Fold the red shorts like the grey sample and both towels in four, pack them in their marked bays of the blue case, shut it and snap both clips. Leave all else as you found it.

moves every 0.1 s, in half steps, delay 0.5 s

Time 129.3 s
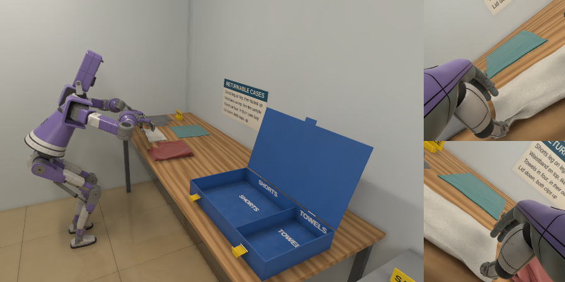C521 R390674732523597513583474550047t515516624i521578626m504578626r487578621e376643639 L367674773523596513414526455047t515484624i521422625m504422626r487422621e281650807

R582490545491500517500 L585490551491500515500t500502500i500498500
R553494530 L555492534495500508500
R521498512498500502500 L521498514
hold
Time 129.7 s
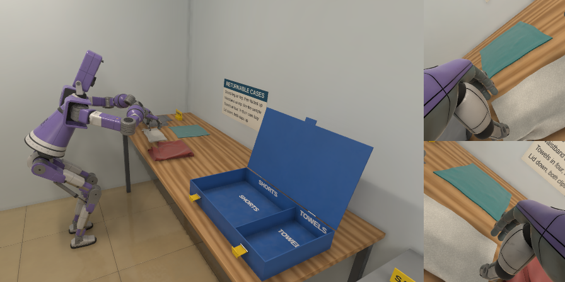C521 R402671739509599505585490552053t515513624i521581626m504581626r487581621e378638647 L379670780509599505412511454053t515487624i521419625m504419626r487419621e289644806

hold
hold
hold
hold
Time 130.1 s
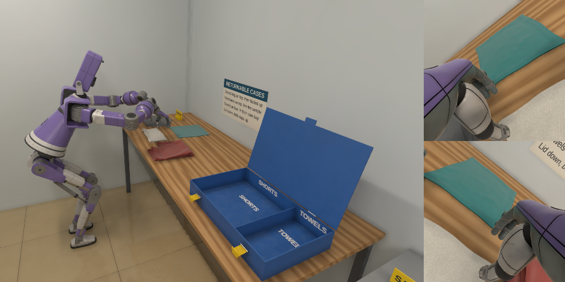C521 R415669746499600500585501552057t515511624i521583626m504583626r487583621e380634660 L392669788499600500411499454057t515489624i521417625m504417626r487417621e301639800

R502502500 L500502502
hold
hold
hold
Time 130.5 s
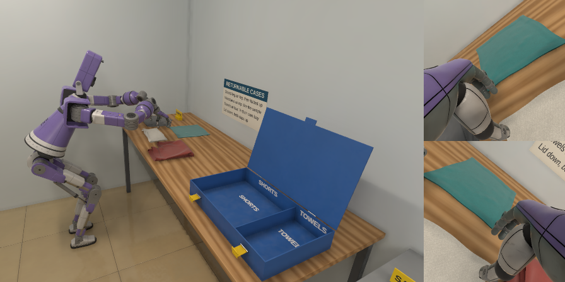C521 R415669746499600500585501552057t515511624i521583626m504583626r487583621e379634660 L392669788500600500411500454057t515489624i521417625m504417626r487417621e301639800

B501500500
B507500499
B519501498
B533501497
B546501497
B555501496
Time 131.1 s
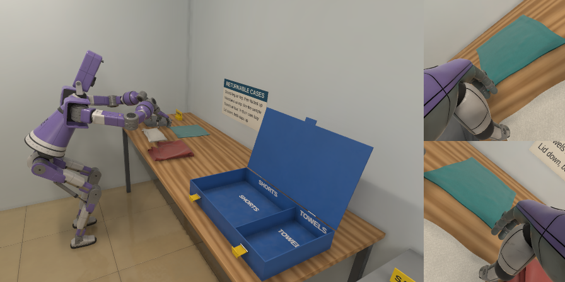C521 R415669746499600500585501552057t515511624i521583626m504583626r487583621e379634660 L392669789500600500411500454057t515489624i521417625m504417626r487417621e301639800

B561502495
B564502494
B562501495
B558501495
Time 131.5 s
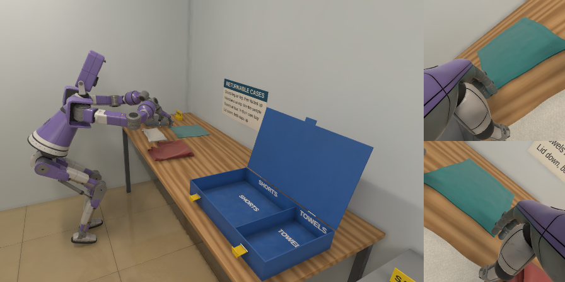C521 R421668749500600500586500552057t515511624i521583626m504583626r487583621e385634663 L398668791501600501411501454057t515489624i521417625m504417626r487417621e307639803

B552501496
B542501496
B529501497
B516501498
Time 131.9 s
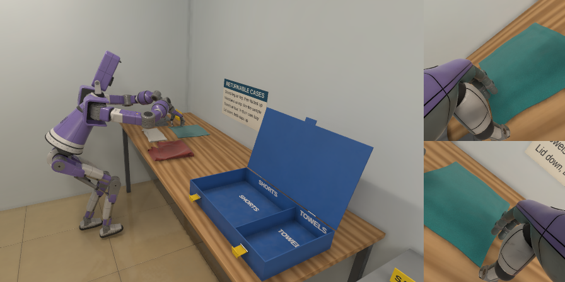C521 R444669760499600500586501550057t515511624i521583626m504583626r487583621e406634675 L422669803500600500411500455057t515489624i521417625m504417626r487417621e330639816

hold
hold
hold
R500500500
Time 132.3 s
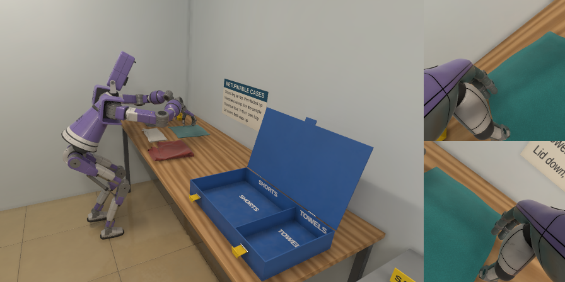C521 R464670769499600500587501549057t515511624i521583626m504583626r487583621e425634684 L443669813500600500410500456057t515489624i521417625m504417626r487416621e351639826

hold
hold
hold
R511516513500502500500t500499500i500501500m500501500r500501500 L511516515t500501500i500499500r500499500
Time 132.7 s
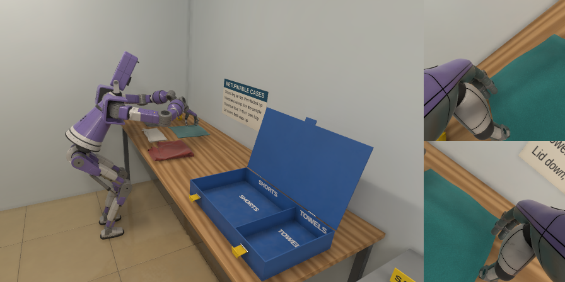C521 R467669771499600500587501549057t515511624i521583626m504583626r487583621e429634686 L446669814500600500410500457057t515489624i521417625m504417626r487416621e355639828

R520534528t500498500i500502500m500502500r500502500 L523534530500502500500t500502500i500498500m500498500r500498500
R523546530500502500500 L525546532500504500500
R518546525500504498500t500498500i500502500m500502500r500502500 L518546527t500502500i500498500r500498500
R513546517 L513546517500502500500
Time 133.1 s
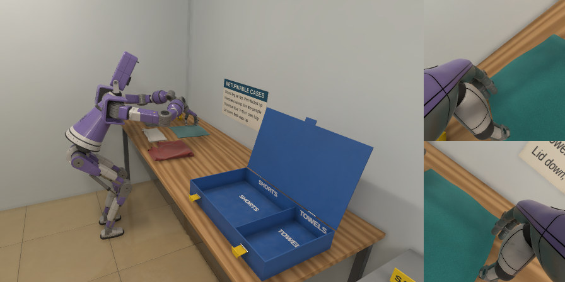C521 R467669771499600500587501549057t515511624i521583626m504583626r487583621e428634686 L446669814500600500410500457057t515489624i521417625m504417626r487416621e354639828

R509548511 L509548511500502498500
R506550505502502500500 L507552507500502498500
R502552502 L502550504
R500532500 L500532500
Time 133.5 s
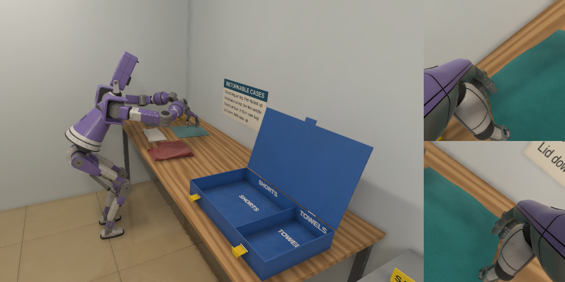C521 R470675775499600500588501548060t515510625i521585626m504585626r487585621e428637691 L449675819500600500409500458060t515491624i521416625m504415626r487415621e355641827

L500512500500500500500
hold
R500500500
hold
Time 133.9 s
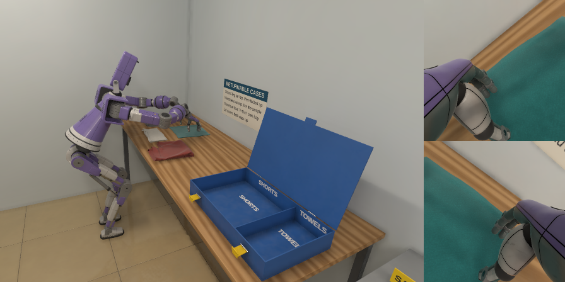C521 R473685778499600500589501546062t515509625i521586626m504586626r487586621e427641695 L452685822500600500409500459062t515492624i521415625m504415626r487414621e355646826

hold
L500498498
R498498498
hold
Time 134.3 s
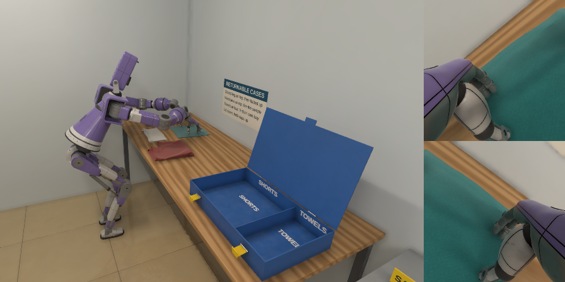C521 R473689778500600500589500546062t515509625i521586626m504586626r487586621e426644695 L452689822500600500409500459062t515492624i521415625m504415626r487414621e355648825

L500498500
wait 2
R500502500 L500502500
R500504500 L500504500
R500506502 L500508500
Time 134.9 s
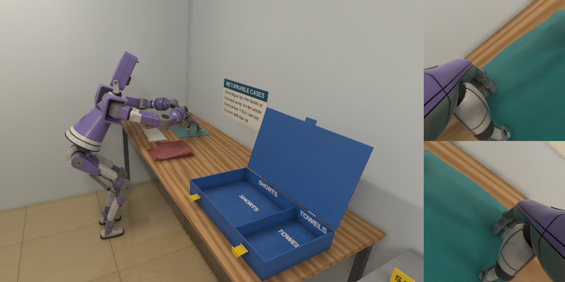C521 R472689778500600500589500546062t515509625i521586626m504586626r487586621e426644694 L452689821500600500409500459062t515492624i521415625m504415626r487414621e355648825

R500508502 L500508500
R500508500 L500508500
R500508498 L500506500
R500506500 L500506500
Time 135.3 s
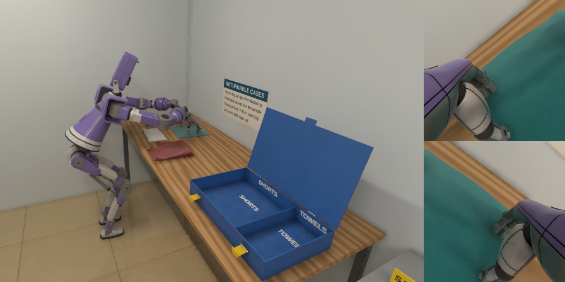C521 R472689778500600500589500546062t515509625i521586626m504586626r487586621e426644694 L452689821500600500409500459062t515492624i521415625m504415626r487414621e355648825

R500506500 L500506500
R500508500 L500508500
L500508500
Rt501499500 L500508500m501499500
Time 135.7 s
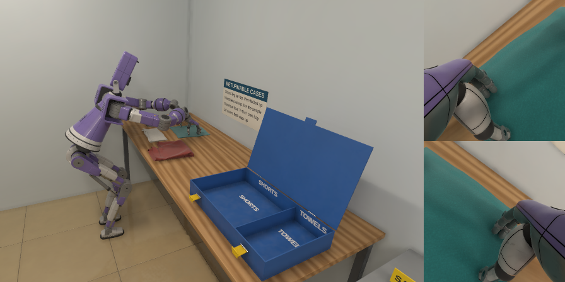C521 R473691778500600500589500546062t515509625i521586626m504586626r487586621e426644695 L452691821500600500409500459062t515492624i521415625m504415626r487414621e355648825

R500508500
hold
Ri500500499 Lm500499500
L500508500t501500500
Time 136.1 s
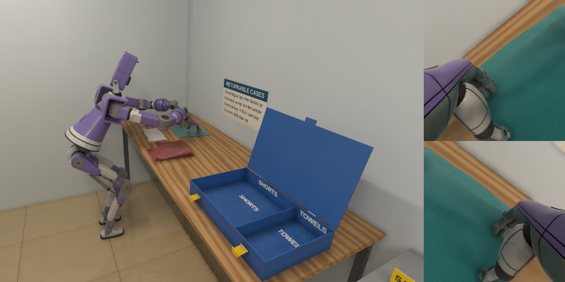C521 R472691778500600501589500546062t515508624i521586626m504586625r487586621e426645694 L452691821501600500409501459062t515492624i521415625m504415625r487414621e355649825

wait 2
Rt501503500i500497501m500499500r500495500 Lt501497500i500502500m500501500r500505500
Rt501509500i500494501m500497500r500494500 Lt501491500i500505500m500503500r500506500
R500508500t501515499i500490500m500496500 Lt501484499i500509500m500504500
Rt501515499i500490500m500495500r500497500 Lt501484499i500509500m500505500r500503500
Rt501517498i500489499m500493500r500496500 L500510500t501483498i500510499m500507500r500504500
Rt500509498m500493499r500493500 Lt500491499m500507500r500507500
Rt500504499i500495499r500495500 L498508500t500496500m500505500r500505500
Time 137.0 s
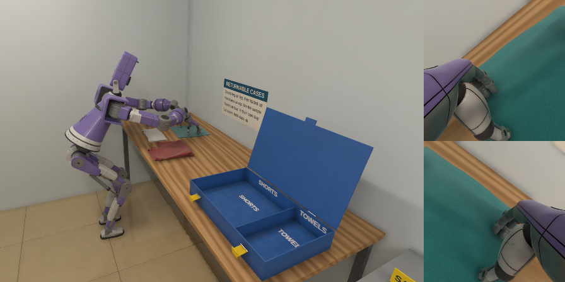C521 R473691778500600501589500546062t515509624i521585625m504586625r487584621e426645694 L452691821501600500409500459061t515492624i521415625m504415625r487416621e355649825

Rt499495501i500501500m500499500r500499500 Lt500505501i499500500m500501500r500501500
Rt499489502i500505501m500502501r500504500 Lt500511501i500496500m500498500r500496500
Rt499487502i500506501m500503501r500505500 Lt499513502i500494501m500497501r500495500
Rt499488501i500507501m500503501 Lt499513501i500494501m500497501
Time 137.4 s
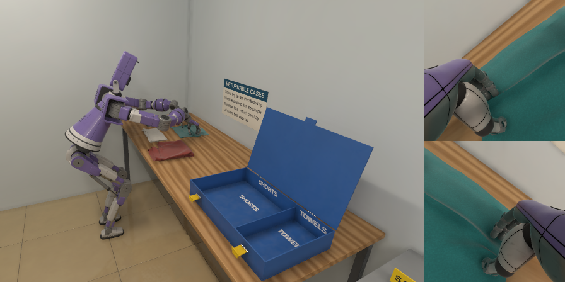C521 R473691778500600501589500546037t516526623i521575625m504579625r487578621e426645694 L452692821501600500409501460037t516474623i521424625m504421625r487422622e355649825

Rt500490500i500506500m500503501 Lt499511501m500497501
Rt500492500i500505500 Lt500509500i500497500
Ri500504500
Rt500504500i500499500m500500501r500495500 Lt501497500i500501500m500501500r500505500
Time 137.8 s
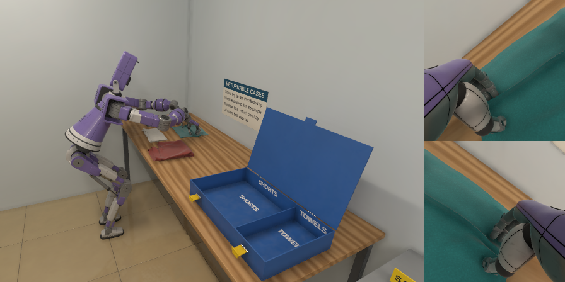C521 R472691778500600501589500546038t515523624i521574625m504577625r487577621e426645694 L452692821501600500409501460038t516477624i521425625m504423625r487423622e355649825

Rt501512500i500495500m500498500r500494500 Lt501489499i500505500m500502500r500506500
Rt501519498i500490499m500496499 Lt501482498i500509499m500504499
Rt502522497i500488499m500495499 Lt502478496i500511498m500505499
Rt501520495i500488498m500493499r500497500 Lt501480496i500511498m500507499r500503500
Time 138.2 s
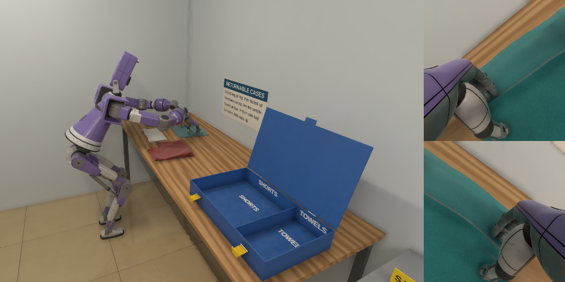C521 R472691778500600501589500546052t515512624i521580625m504578625r487579621e426645694 L452691821501600500409501460051t514487624i521421625m504421625r487420622e355649825

Rt501509498i500493499r500495500 L500508500t501490498r500504500
Rt500501500i500496500m500496500r500494500 Lt500498500i500504500m500504500r500505500
Rt499495503i500499501m500498501r500494500 L498508500t499504502m500503501r500505500
R500508498t499494502i500500501 Lt499506502i500500501r500504500
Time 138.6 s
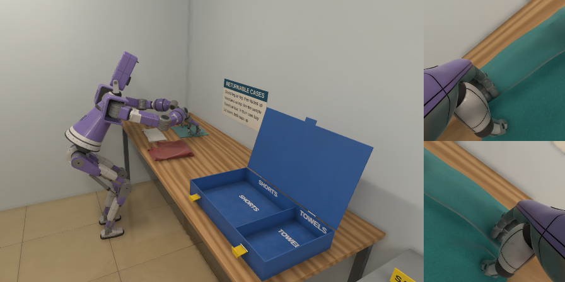C521 R472691778500600501589500546036t515524624i521574625m504576624r487574621e426645694 L452691821501600500409501460036t515476623i521426625m504424625r487426622e355649825

Rt499494502m500499501r500497500 Lt499507502i500499501r500503500
Ri500501500 L498510500
R500508500498500500500t500494501i500503500m500500501r500502500 Lt499507502i500498501m500499501r500498500
Rt500492502i500504501m500501501r500505500 Lt499509502i500497501r500496500
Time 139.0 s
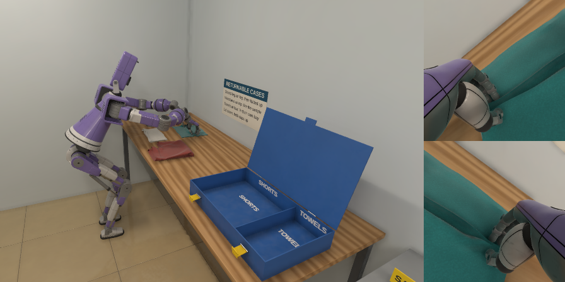C521 R473691778500600501589500546017t516536621i521566624m504570624r487568621e426645695 L452692821501600500409501460017t516463621i521433624m504430624r487431622e355649825

Rt500492501i500505501m500502500r500506500 Li500496501m500498501r500495500
Rt500492501m500502500 Lt500509502
R500510498i500504501 L500510502t500508501i500496500
Rt499496501i500501501m499500501r500499500 Lt500506501i500498500m500501500r500501500
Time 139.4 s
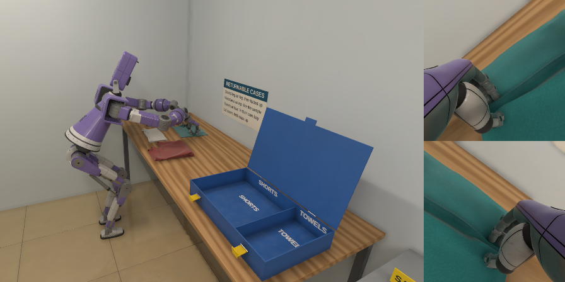C521 R473691778500600501589499546021t515531623i521566624m504569625r487565621e426645694 L452692821501600500409501460021t516468622i521433625m504431625r487434622e355649825

Rt500502500i500499500m500501501r500495500 Lm500501501
R500508500t500508499i500497499m500499500 L498508500t500498500i500501500r500505500
Rt501513497i500494498m500498499r500496500 Lt500492499i500503500m500501500r500505500
Rt501510498i500496499 Lt501488498i500506499m500502499
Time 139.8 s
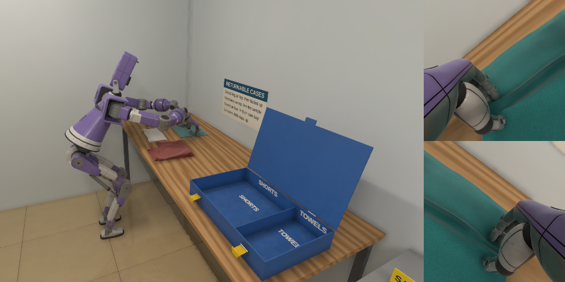C521 R473691778501600500589499546029t515525624i521569625m504570625r487571621e426645695 L452691821501600500409501460028t515474624i521431625m504430625r487429622e355649825

Rt500505499r500498500 Lt501490498
Rt500506499i500496500m500498500 Lt501488497i500507499m500504499r500502500
Rt500507498i500495499m500497500 L498508502t500493498r500502500
R500508498t501514495i500491498m500495499r500499500 Lt501488496i500508498m500505499r500502500
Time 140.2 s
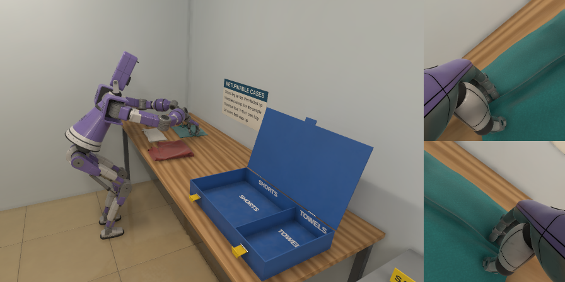C521 R472691778500600500589499546027t515527624i521568625m504570625r487567621e426645694 L452691821501600500409501460029t515475624i521431625m504430626r487432622e355649825

Rt501512496i500491498m500495500r500498500 L498510502i499508498m500505499r500503500
Rt501514494i500490497m500494499r500497500 Lt501486495i499510497m500506499
R500508500i499490497
Rt502517492i499487496m500494498r500497500 Lt502483493i500512496m500506498r500502500
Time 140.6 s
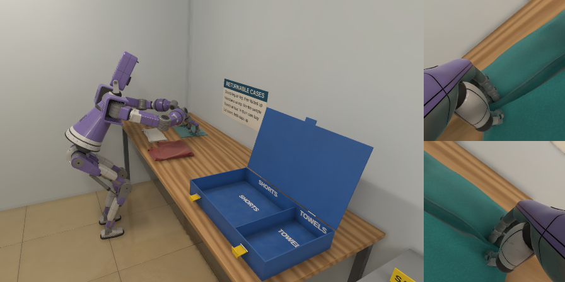C521 R472691778500600500589499546014t516536622i521564624m504567624r487564621e426645695 L452692821501600500409501460013t516463622i521436624m504433624r487435622e355649825

Rt502517493 Lt502483493i500513496m500506499r500502500
Rt502518492i500486496 Lt502482492i500514495m500506498r500503500
Rt502519491i500486495m500495498r500498500 Lt502482491i499515495m500507498
R500510498t502520491i499485495m500494499r500498500 L500510500t502481491r500503500
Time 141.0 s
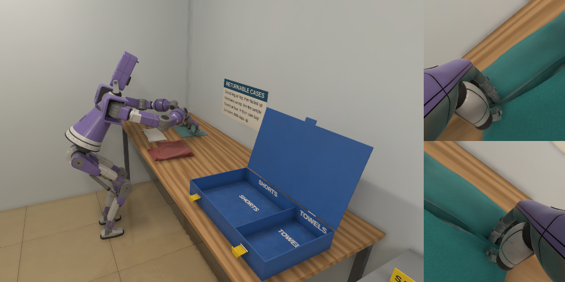C521 R472692778501600500589499546005t516541621i521561624m504562624r487562621e426645694 L452692821501600500409501460005t516459621i521439624m504437624r487438622e355649825

Lm501507498
Li499516495m501507498
R502508498t502521490i500484494m501494497r500498500 Lt502480490i500516494r500502500
Lm500508497
R502510498m501493498 L498510502t502479490i499516493r500502500
Rt502521490i499484494
R500508500 L500508500i499516494
Rt502522490 Li500517494
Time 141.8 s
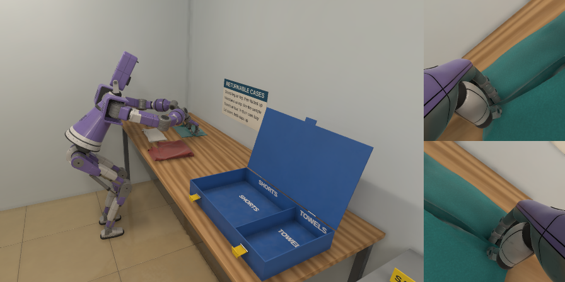C521 R472691778501600501589499546003t516542621i520560624m504560624r487558621e426645694 L452692821501600500409501460002t516457621i521440625m504440624r487442622e355649825

Ri499483494m500493497
Rr500499500 Lt502479490m501508497
Lt502478490i499517493r500501500
Rt502523489
R500500500m500492497r500499500 L498500500m500508497
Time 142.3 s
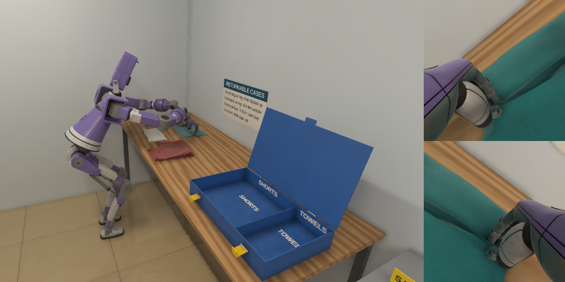C521 R473691778501600501589499546003t517542622i521560624m504559624r487556621e426645694 L452692821501600500409501460001t516457621i521440625m504441624r487444622e355649824

R500484500 L498484500t502478489i499518493m500509497r500502500
R500468500i498483493 L500468502
R500458500i497482493 L500456500t502478489
R500456500500500502500 L500456500500500502500i500519493
R502456502i498482493 L500458500t503477489
R502458502t503524489r500499500 L500458500m501509496
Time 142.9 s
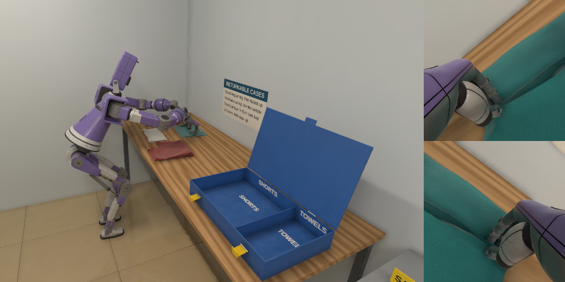C521 R472691778500600500589500546002t517542622i522560625m504559624r487555621e426645694 L452691821500600500409500459001t516456622i521440625m504441625r487445622e355649825

R502458500500498498500m501493497 L500458500502500498500i498519492r500501500
R500458500501498494500 L500456500503498494500
R502460500505498490500t503524488i500481493m501492497 L498460498505496490500t501476488
R504458502507496485500e504484480 L498460498507496485500
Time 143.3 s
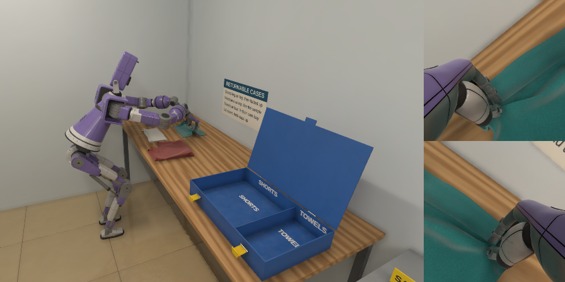C521 R472682778499600500589500546002t516542622i520560625m504558624r487555621e427642695 L452682821500600500409500459000t517456622i521441626m504442625r487447622e356646825

R504458502509494483500r500499500 L500460500509496483500i499520492e487488515
R504460502509496483500 L500458498509496483500m500509496
R506460503509496485500t501525488i497480492m500491496 L500460500509496485500
R508460503509496485500 L500460500509496485500r500501500
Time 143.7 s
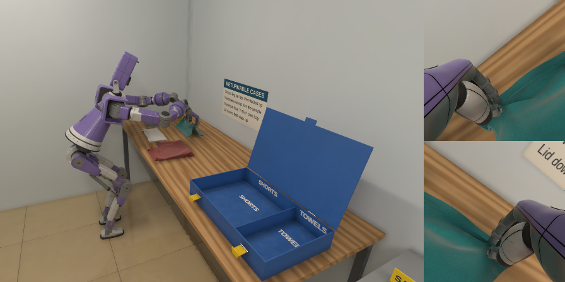C521 R473674778502600501588497547002t516543622i520560625m504559625r487554621e427638695 L452673821503600502409503459000t517456622i521440626m505443625r487447622e356642826

R508460503509496485500 L500460498507496485500
R506470501505496488500 L500468498505496488500
R504486502r500499500
L500498502
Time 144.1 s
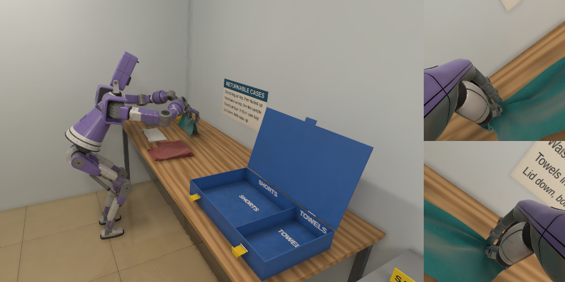C521 R474665779514599508586484549002t518542623i523560626m504559625r487553621e428635691 L452665821514599508411516456000t517456622i522440626m505443625r487447622e354640829

R500500500502500500500
hold
hold
hold
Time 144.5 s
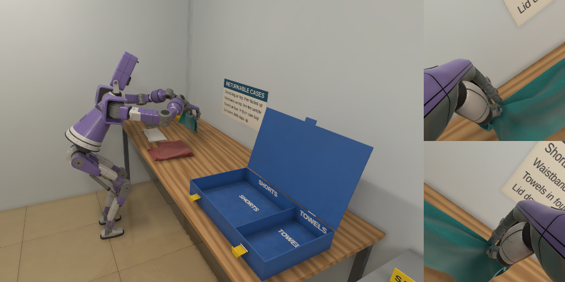C521 R476657779523596513582474550001t516543622i519560626m503558625r487553621e428634689 L452657821523596513415527455000t517455622i522440626m504442626r487448622e352639830

hold
hold
hold
hold
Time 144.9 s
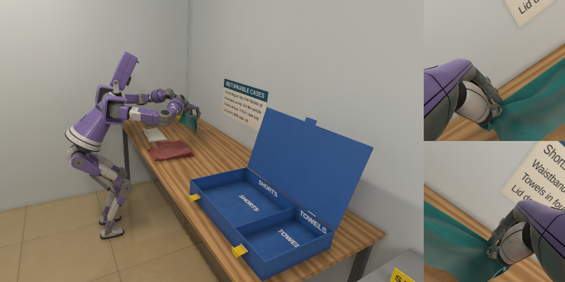C521 R476657779523596513582473550001t516543622i519560626m503558625r487552621e428634688 L452657821523596513415527455000t517455622i522440626m504442626r487448622e352639830

hold
hold
hold
hold
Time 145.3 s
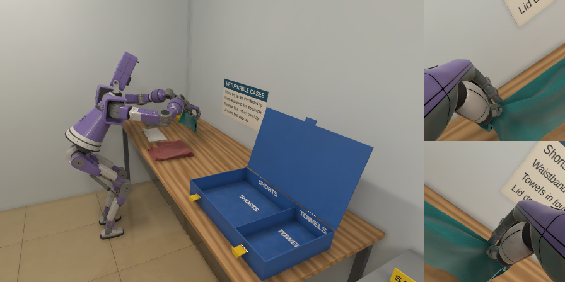C521 R476657779523596513582473550001t516543622i519560626m503558625r487552621e428634688 L452657821523596513415527455000t517455622i522440626m504442626r487448622e352639830

hold
R496518498502500496500 L496516496504500496500
R492534495505500492500 L491532493505500490500
R487538493507500489500 L487538491507500487500
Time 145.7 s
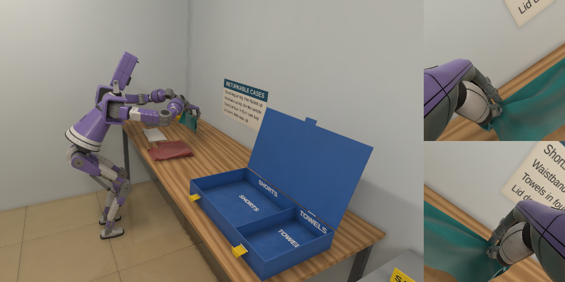C521 R476657779523596513582473550001t516543622i519560626m503558625r487552621e428634688 L452657821523596513415527455000t517455622i522440626m504442626r487448622e352639830

R483530491507500487500 L485530491507500489500
R477524488507500487500e496518472 L479524488507500489500
R473522484507500487500 L473522484507500487500
R468518481507500487500m502490496 L466520481507500487500
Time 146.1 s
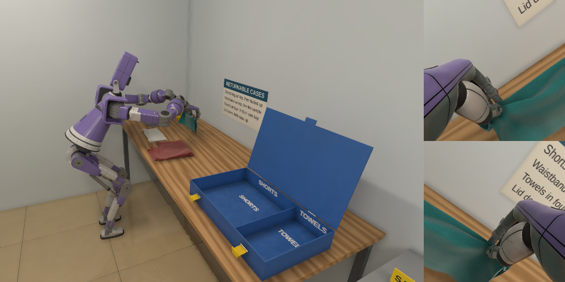C521 R476660779525596514582471550001t516543622i519561626m503558625r487552621e428635688 L452659821525596515415529455000t517455622i522440626m504442626r487448622e352640830

R466520479507500487500 L466518481507500487500
R468518481507500489500 L468518481507500487500i498521491e471518508
R471520484505500490500t503524488i501478491 L470520482505500490500
R471524484505500490500 L471524484505500490500
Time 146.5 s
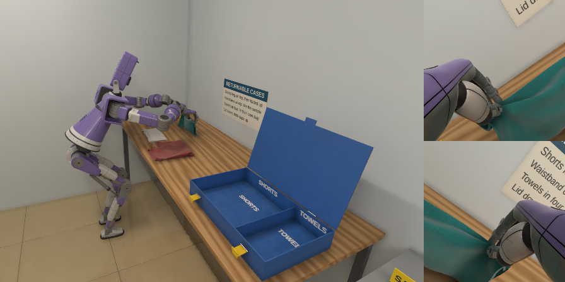C521 R472665777534592519579461548001t516544622i519561626m503559625r487552621e427641682 L448665819533592519418539457000t517455622i522440626m504442626r487448622e347646832

R473526484505500490500 L473526486505500492500
R475526486505500492500 L475526486505500492500
R475528486505500492500 L475528484505500492500
R475528486505500492500e491518483 L475528486505500492500
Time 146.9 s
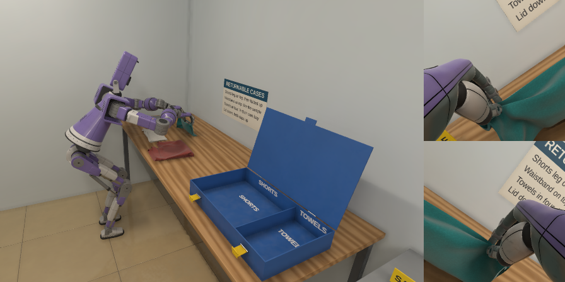C521 R465669773541588524575452546001t516544622i519561626m504559626r487552621e426646675 L442669815542588524422548459000t517455622i521440626m504442626r487448622e340651834

R475528486505500492500 L475528486505500492500
R475526486503500492500 L475528486505500492500
R473526486503500494500 L475526484503500494500e482516498
R473526484503500494500 L473526484503500494500e482512500
